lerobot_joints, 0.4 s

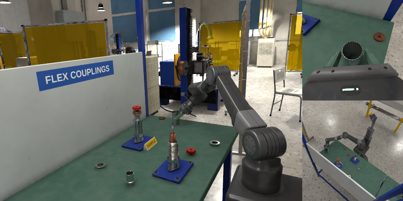R joints 48 67 37 52 72 87, 646 -468 53, 67 38 -64, 49 -87 0, 75. Torso joints 392. Base. Camera 11 912 580, 50 -83 -26, -86 -50 -5
{"j1.pos": 48.3, "j2.pos": 67.1, "j3.pos": 37.1, "j4.pos": 52.0, "j5.pos": 71.6, "j6.pos": 86.6, "grip.pos": 68, "t1.pos": 391.9, "forward.pos": 0.0, "left.pos": 0.0, "turn_left.pos": 0.0}

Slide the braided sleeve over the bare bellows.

{"j1.pos": 48.3, "j2.pos": 67.2, "j3.pos": 36.9, "j4.pos": 51.9, "j5.pos": 71.6, "j6.pos": 86.7, "grip.pos": 41, "t1.pos": 391.9, "forward.pos": -0.1, "left.pos": -0.1, "turn_left.pos": 0.0}
